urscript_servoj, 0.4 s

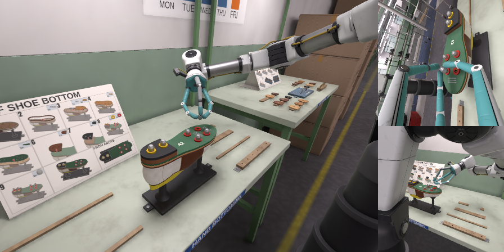R joints 58 39 -74 67 -48 90 -103, 469 -47 228, -50 75 -44, 21 -39 -90, 12, tips 0 -10 198, 13 6 198, -12 4 199. Torso joints 455. Base. Camera 242 495 482, 39 -80 -45, -89 -46 5
servoj([1.0053, 0.6851, -1.2876, 1.1720, -0.8390, 1.5648, -1.8039])
rq_move(238)
set_thumb([0.000, -0.010, 0.198])
set_index([0.013, 0.006, 0.198])
set_middle([-0.012, 0.004, 0.199])
set_torso([0.455])
set_base([0.000, 0.000, 0.0000])

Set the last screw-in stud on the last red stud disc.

servoj([0.9733, 0.6515, -1.2864, 1.1295, -0.8494, 1.5513, -1.8773])
rq_move(255)
set_thumb([0.000, -0.010, 0.197])
set_index([0.007, 0.004, 0.196])
set_middle([-0.006, 0.003, 0.197])
